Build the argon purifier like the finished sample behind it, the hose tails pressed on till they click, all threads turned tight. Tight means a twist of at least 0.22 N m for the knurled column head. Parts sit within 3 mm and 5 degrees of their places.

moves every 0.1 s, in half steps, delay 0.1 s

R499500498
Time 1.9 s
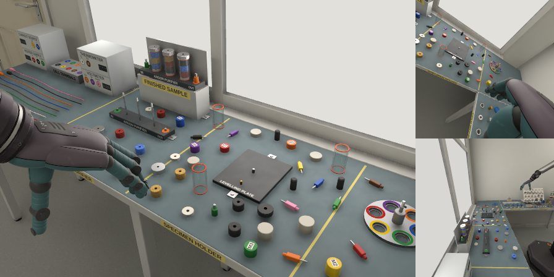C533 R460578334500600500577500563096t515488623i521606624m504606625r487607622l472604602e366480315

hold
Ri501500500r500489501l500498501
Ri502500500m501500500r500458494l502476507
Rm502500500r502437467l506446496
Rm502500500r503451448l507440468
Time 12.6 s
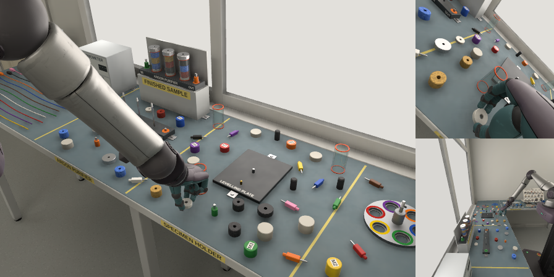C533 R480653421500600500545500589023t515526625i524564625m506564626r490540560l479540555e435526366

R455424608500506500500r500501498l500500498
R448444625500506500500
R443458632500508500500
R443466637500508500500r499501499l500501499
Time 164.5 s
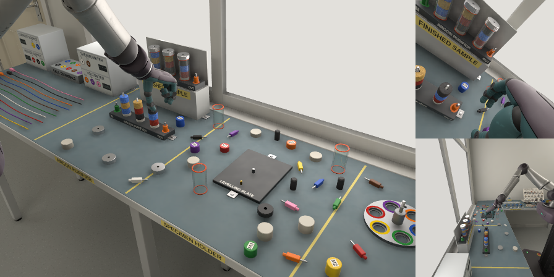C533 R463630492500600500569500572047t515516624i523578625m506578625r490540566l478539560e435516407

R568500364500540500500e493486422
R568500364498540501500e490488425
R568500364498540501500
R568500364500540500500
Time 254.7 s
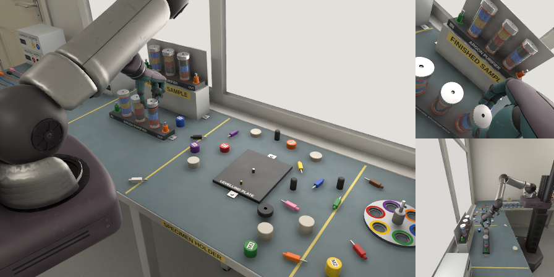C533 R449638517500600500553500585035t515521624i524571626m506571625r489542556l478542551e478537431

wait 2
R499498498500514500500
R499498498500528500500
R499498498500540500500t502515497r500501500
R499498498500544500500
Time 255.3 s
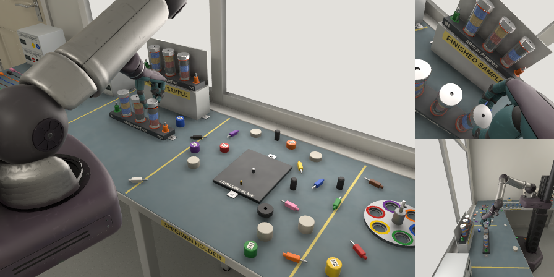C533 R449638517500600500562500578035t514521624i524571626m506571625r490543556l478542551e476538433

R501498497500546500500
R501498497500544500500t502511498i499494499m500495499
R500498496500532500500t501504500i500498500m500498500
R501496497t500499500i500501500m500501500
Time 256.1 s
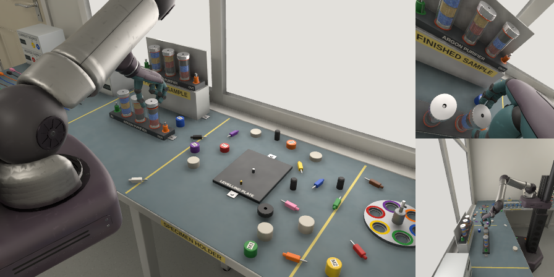C533 R449638517500600500581500559046t514516625i524576626m507577625r490542557l478542551e471539436

R499498498r500498506l500499503
Rl500499505
R501500513t500501500
R505502541r500500502l501499504
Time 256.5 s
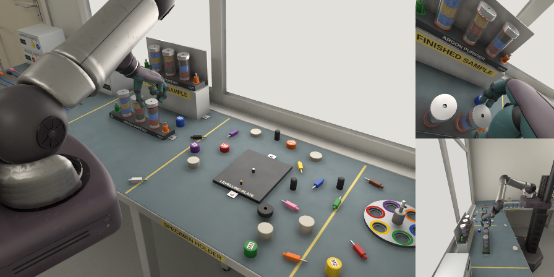C533 R449638518500600500581500559049t515515625i524578626m507578625r490540562l478539558e471539436

R517502559r500500502l501500502
R535502563r500500502
R557500544r500500502
R571498513
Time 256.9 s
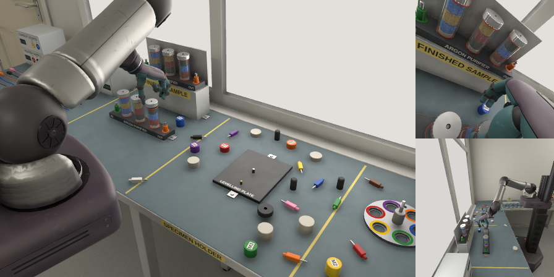C533 R452639527499600500581501559053t517511625i524578626m507578625r490540565l479539559e469544439

R568498478t497507499
R552498446t493506499
R520500429t489502499
R480500428t490496500
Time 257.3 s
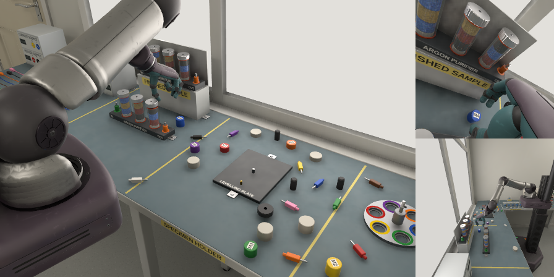C533 R462638523500600500581500558041t516523623i524578626m507578625r490540566l479539560e475541435

R449500451t494494501
R432500481t498493501
R435500516t501493501
R450500546t504494501
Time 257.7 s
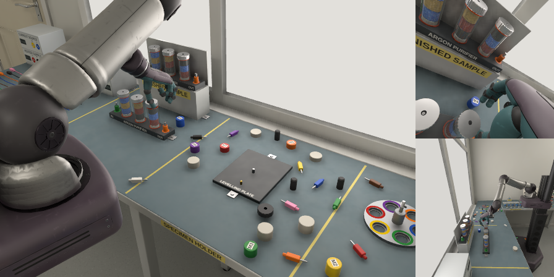C533 R454639517500600500581500559049t506515624i524578626m507578625r490540566l479539560e472539435

R482498561t508498501
R518498564t510503500
R550498543t508507500
R570496514t505510500e531516490
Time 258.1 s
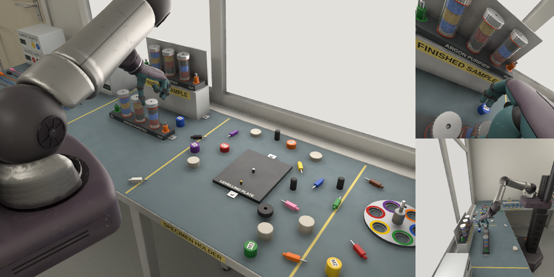C533 R452639527500600500581500559055t517508624i524578626m507578625r490540566l479539560e468544439

R568496478t501510500e545496474
R552498446t496509499
R520498429t491504499
R480500428t490498500
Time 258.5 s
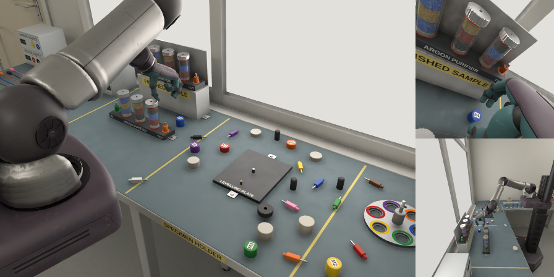C533 R461639523500600500581500558039t520524623i524578626m507578625r490540566l479539560e475542435

R449500451t492493501
R432502481t495490501
R433502515t499489501
R449500547t504490501
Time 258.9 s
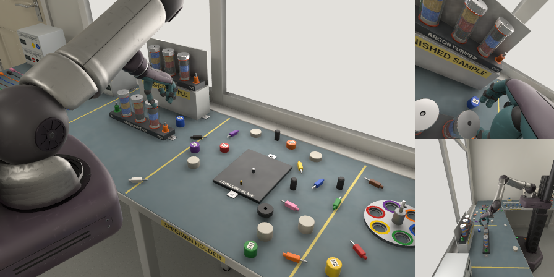C533 R454639517500600500581500559048t506516623i524578626m507578625r490540566l479539560e473540435

R481498564t509496501
R519498563t510501501
R551498542t508506501
R569496512t504508501
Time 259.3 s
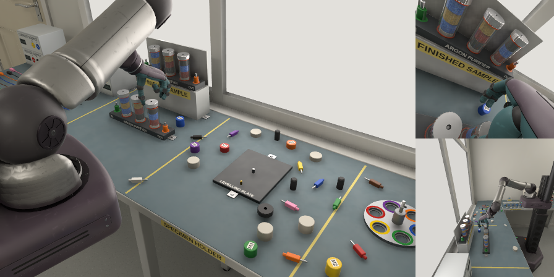C533 R452639527500600500581501559056t518508624i524578626m507578625r490540566l479539560e469545439

R568496478t500509500
R550496446t496507500
R523498430t491505500
R482500427t489499500
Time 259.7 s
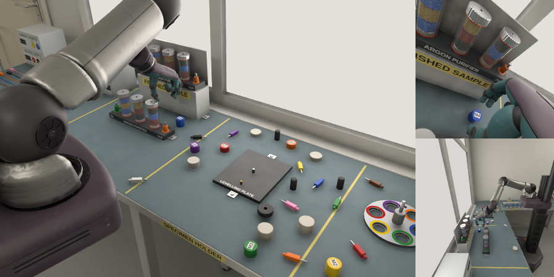C533 R462639523500600500581500558040t521523624i524578626m507578625r490540566l479539560e475542435

R448502449t491494500
R429502480t494490500
R431500516t499489500
R449498547t504490501
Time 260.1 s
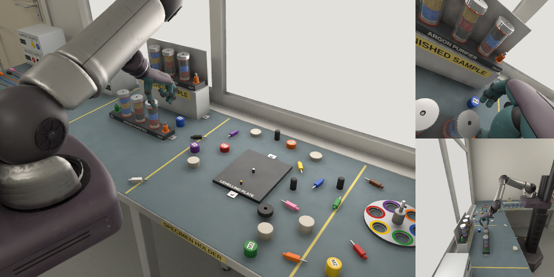C533 R455639517500600500581500559045t507519623i524578626m507578625r490540566l479539560e474539434

R481498564t508496501
R518498565t509501501
R550498543t507506500
R571496513t504509500
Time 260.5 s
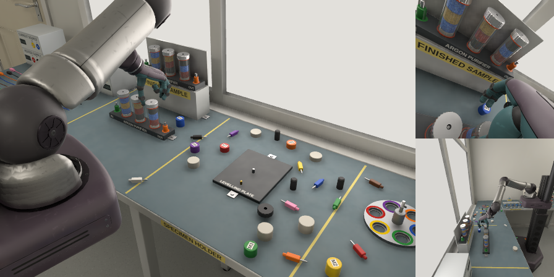C533 R452639527500600500581500559055t517508624i524579626m507578625r490540566l479539560e468545439

R569496475t501509500
R554496445t497508500
R521498426t491504500e540470468
R479500427t490498500
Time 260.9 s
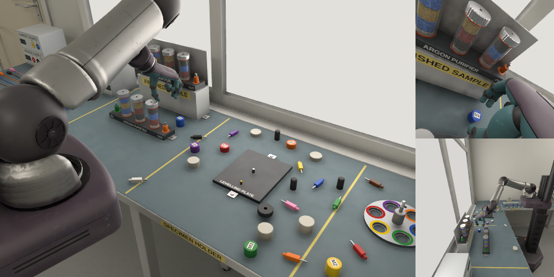C533 R462639523500600500581500558041t520523624i524579626m507578625r490540566l479539560e475542435

R447502447t492494500
R427502481t495491501
R429500517t499490501
R445500549t503492501
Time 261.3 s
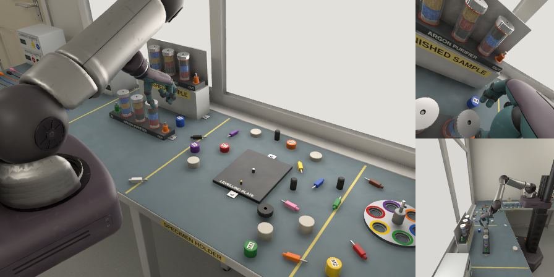C533 R453639517500600500581500559048t507515624i524578626m507578625r490540566l479539560e473540435

R480498566t507497501
R519498567t508502501
R553496546t507505500
R573498512t504507500
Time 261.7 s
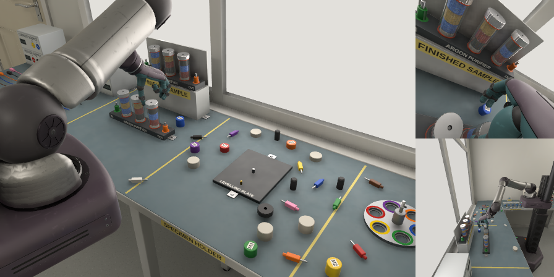C533 R452640528500600500581501559054t517509625i524579626m507578625r490540566l479539560e469546439

R570496474t501507499
R552498441t497506500
R520498425t492503500
R480500424t491498500
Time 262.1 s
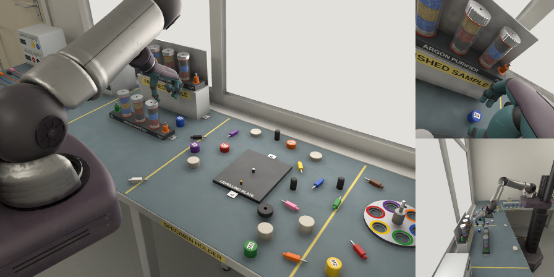C533 R462639523500600500581500559041t520522624i524579626m507578625r490540566l479539560e475542435

R444502446t492494500
R421502478t496491500
R424500499t499491501
R447498507t503493501
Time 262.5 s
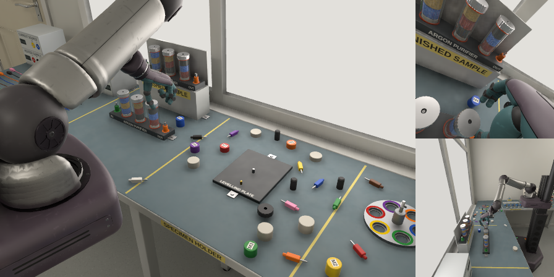C533 R453640517500600500581500559049t509515624i524578626m507578625r490540566l479539560e473540435

Rt505497501
Rt504501500
Rt502503500
Rt501503500
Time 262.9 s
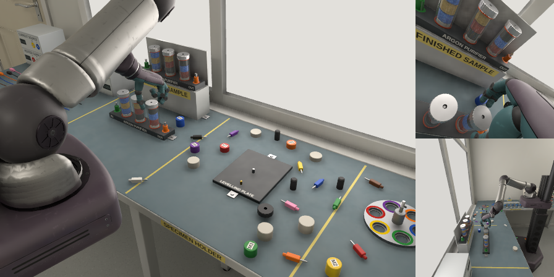C533 R450640518500600500581500559049t514514624i524578626m507578625r490540566l479539560e471540437

R498498497500498500500
R498496497500484500500
R498496497500470500500
R501496497500458500500e530494481
R500496496500454500500
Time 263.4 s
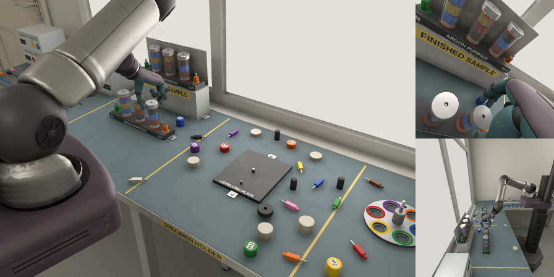C533 R449639518500600500575500566048t515515625i524579626m507578625r490540566l479539560e473539435

R501498497502452499500
R498498497502454499500
R499498498500466500500
R499498498500480500500
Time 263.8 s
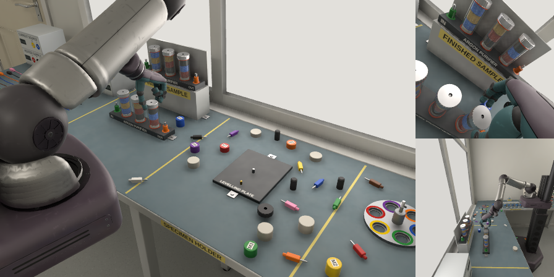C533 R449639518500600500556500583048t515515625i524578626m507578625r490540566l479539560e478538432

hold
Rt500505500i500494500m500495500
hold
Rt500505500i500494500m500495500
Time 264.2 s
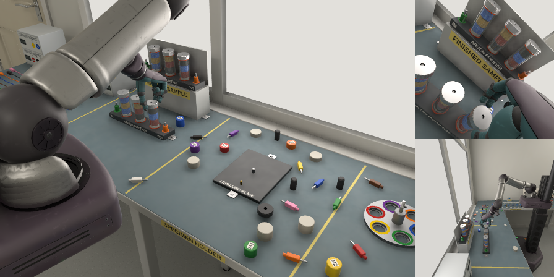C533 R449639518500600500551500586043t515517625i524575626m507575625r490540566l479539560e478538431

R501496497t500499500i500494500m500495500
Ri500494500m500495500
Ri500493500m500495500
R500498496t501508499i499496499m500498499
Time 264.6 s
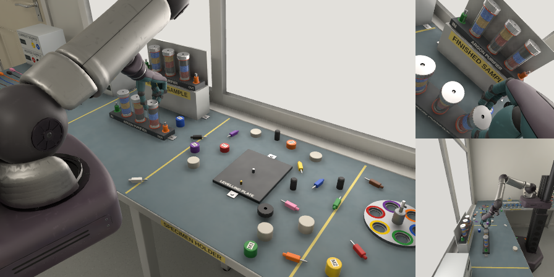C533 R449639518500600500551500586038t515517625i524569626m507570626r490540566l479539560e478538431

Rt502521496i498492497m499493497r500500498l500500498
Rt503532491i498487495m499488495r500500497l501500497
Rt503532490i498484495m499486494r500500497
Rt502532490i498482495m500484494r500500497l501501497
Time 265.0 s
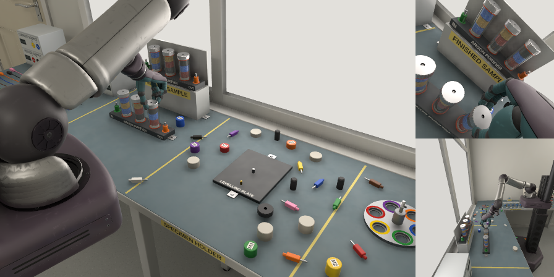C533 R449639518500600500551500586034t515521624i524569625m506570625r490540563l479539557e478538431

Rr500500497
Rl500500498
R501498497r500501497l500500498
R501498497500502500500
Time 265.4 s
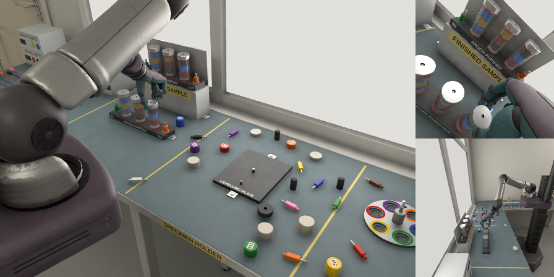C533 R449639518500600500551500586033t515521624i525568626m507569625r490540560l479540555e478538431

R501498497500514500500i497483495r500501497l500501498
R501498497500528500500
R501498497500540500500
R501498497500546500500r500501499l500501499
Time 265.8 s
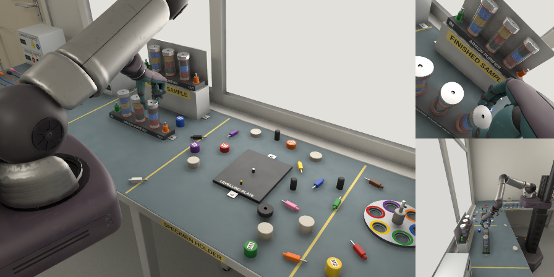C533 R449639518500600500558500581033t514520624i525568625m507569625r490541557l478541552e476538433

R502498495500548500500
R502498495500548500500
R502498495500548500500
R500498496500548500500
